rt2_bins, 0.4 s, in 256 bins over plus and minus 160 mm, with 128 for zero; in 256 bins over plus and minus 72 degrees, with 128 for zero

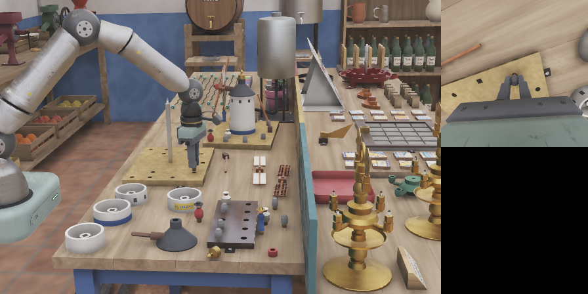R 532 268 52, 0 0 -100, -26 -97 0, 16. Base. Camera 795 -1416 647, -10 95 -31, 99 10 -3

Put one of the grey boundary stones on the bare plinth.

0 128 128 122 128 128 128 254 128 128 128
